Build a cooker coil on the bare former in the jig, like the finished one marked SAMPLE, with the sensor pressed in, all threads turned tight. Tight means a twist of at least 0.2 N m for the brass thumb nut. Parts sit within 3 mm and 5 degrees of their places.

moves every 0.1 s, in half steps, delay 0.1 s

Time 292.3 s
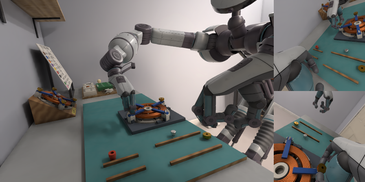C514 R490561402505600497514497401008t524537633i526577634m509555578e518467526 L550547330500600500598500480017t524468633i526416635m509446593e686494299

R500504502498560500500
R498502502498536502500
R501502504498520502500
R499500504498516502500
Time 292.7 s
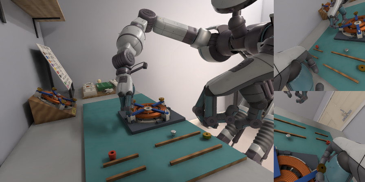C514 R491562402503600495483496402008t524537633i526577635m509555578e524450522 L550548329500600500598500480017t524468633i526416635m509446593e686494299

R500500502500516500500
R502500502500516500500
R500500502500516502500
R500500502500516502500
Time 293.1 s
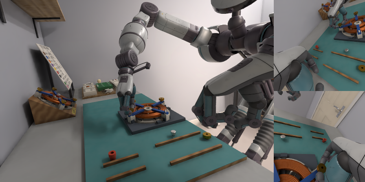C514 R491562402503600494472495404008t524537633i526577635m509555578e528443516 L550547330500600500598500480017t524468633i526416635m509446593e686494299

R500500502502516500500
R501500504502516500500e516474477
R501500504500514502500e509486490
R501500504500514502500e506492497
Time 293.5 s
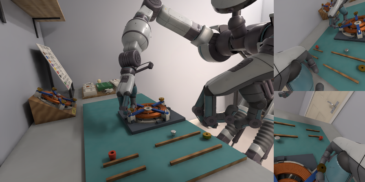C514 R491562402502600494461496408008t524538633i526577635m509555578e531437511 L550548329500600500598500480017t524468633i526416635m509446593e686493299

R500500502500516500500e505492495
R500500502500516500500e505492493
R500500502500516500500e507490493
R501502504500520500500e497504507
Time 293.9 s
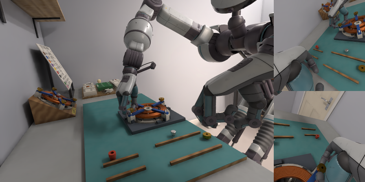C514 R491562402502600494451496413008t524538633i526577635m509555578e532436510 L550547330500600500598500480017t524468633i526416635m509446593e686493299

R502502502500530502500e478534538
R500500502500540502500
R499500504500544502500
R500498502500544502500
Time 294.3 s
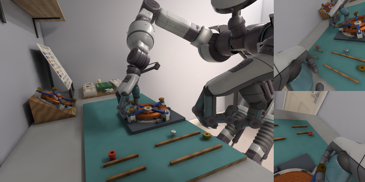C514 R490562402500600494430496428008t524538633i526577635m509555578e528442516 L550547330500600500598500480017t524468633i526416635m509446593e686494299

R502498500500544502500
R504500501500568502500e499504460
R504500501500598500500e509494417
R504500499502616502500e517494384
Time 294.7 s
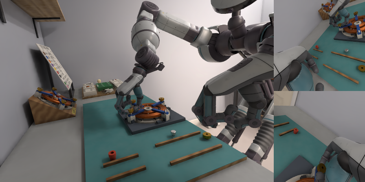C514 R491562403498600494405496470008t524538633i526577635m509555578e527444509 L550547330500600500598500480017t524468633i526416635m509446593e686493299

R504500497504620501500e521504369 L502502498
R504500497504618501500
R503498495504614501500e503550396
R504502497506614501500
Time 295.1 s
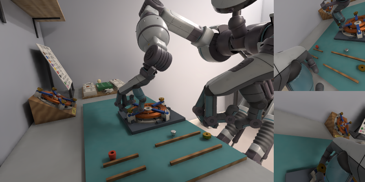C514 R491562402494600497414497551008t524537633i526577635m509555578e529448487 L550548329500600500598500480017t524468633i526416635m509446593e686494299

R502502498506616499500
R501500496504604499500
R501500496504582499500
R502502498504552499500
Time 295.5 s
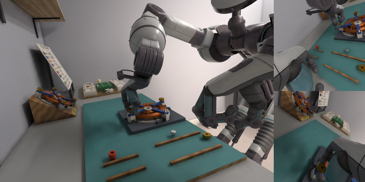C514 R491562402494600502470496595008t524537633i526577635m509555578e529461473 L550548329500600500598500480017t524468633i526416635m509446593e686494299

hold
hold
hold
hold
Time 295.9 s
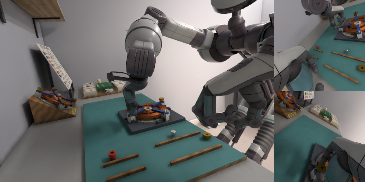C514 R492562402495600504479495598008t524537633i526577635m509555578e529463471 L550547330500600500598500480017t524468633i526416635m509446593e686494299

hold
hold
hold
R500500500500502500500
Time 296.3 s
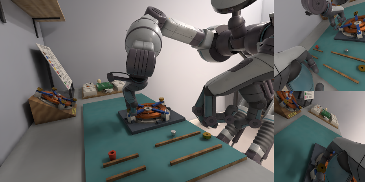C514 R492562402495600504479495598008t524537633i526577635m509555578e529463471 L550548330500600500598500480017t524468633i526416635m509446593e686494299

hold
hold
R500496500495492495500t502506498i501494498e498490511
R500492502492482489500t500502499i500498499
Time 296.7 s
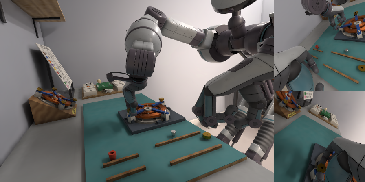C514 R492562402496600503478496597009t524537633i526577635m509555578e529463472 L550548330500600500598500480017t524468633i526416635m509446593e686494299

R499492504494460491500t500499500i500500499
R499496504497436496500i500500499e482490552
R498498502498412498500t500499500i500501500
R498502502498394498500t500499500e461516606
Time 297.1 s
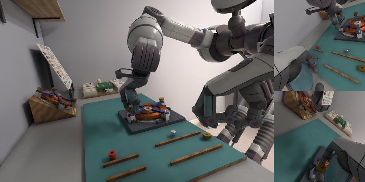C514 R492561402500600500439500580011t524536633i526579635m509555578e526460482 L550548329500600500598500480017t524468633i526416635m509446593e686494299

R498500502498384500500t500498500i500502500e456530627
R497502505498382500500t500498500
R496498503496380501500e481500631
R498498498496380499500e489498628
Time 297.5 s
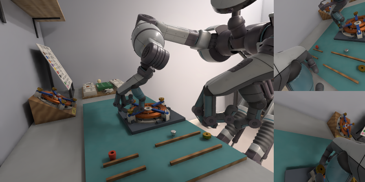C514 R491561403500600502400500508014t524533633i526580635m509555578e520463507 L550548330500600500598500480017t524468633i526416635m509446593e686494299

R498500498496388499500
R498500500496398499500t500501500i500501500m500499506e494518600
R496500501496410499500m500499507e497518582
R496498499495424497500m500500507e500512559
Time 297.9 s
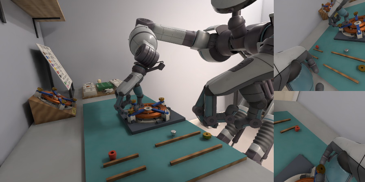C514 R491561402499600502422501438013t524534633i526581635m509554583e519465526 L550547330500600500598500480017t524468633i526416635m509446593e686494299

R498500498495436497500t500501500m500500507
R500502498495440497500m500500507
R498502498498442498500e496524525
R496500499498444498500m500500503
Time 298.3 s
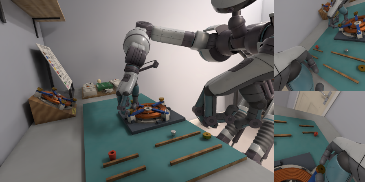C514 R490561402499600501456501410013t524535633i526581635m509554591e518468532 L550548330500600500598500480017t524468633i526416635m509446593e686494299

R499498496498446498500e487564520
R500500498497446496500
R498502500499446496500
R498502498500440498500
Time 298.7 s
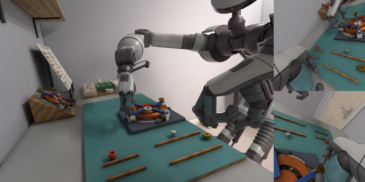C514 R490561402499600500494500400013t524535633i526581635m509554592e516482535 L550547330500600500598500480017t524468633i526416635m509446593e686494299

R499502496500432498500e490574477
R501500496500428498500
R501500496500422498500e492552442
R504504497502412498500
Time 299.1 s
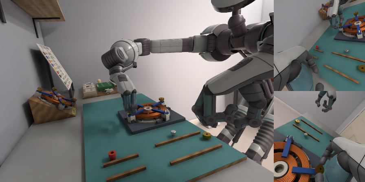C514 R490561402499600499544500410013t524535633i526581635m509554592e514496528 L550548330500600500598500480017t524468633i526416635m509446593e686493299

R503500495502402498500e496536393
R503498495502390498500
R503502495504382499500e512508354
R506502497504380499500e520494353
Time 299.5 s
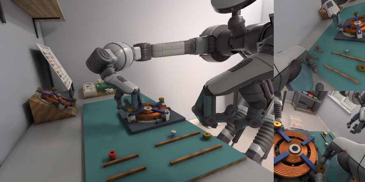C514 R491561401500600498594500466013t524535633i526582635m509554592e514502505 L550548330500600500598500480017t524468633i526416635m509446593e686494299

R506498497504380501500
R504498499504382501500e529482384
R504500499505386503500e526466402
R504498501505388503500e527430429
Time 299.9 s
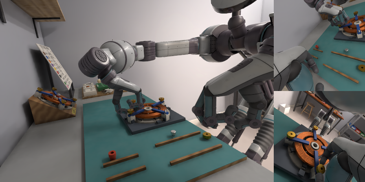C514 R491561401501600497588501548013t524535633i526582635m509554592e518498483 L550548330500600500598500480017t524468633i526416635m509446593e686494299

R505498503505386503500e523418445
R503496504505400503500
R503498504505432503500
R501502504503470504500
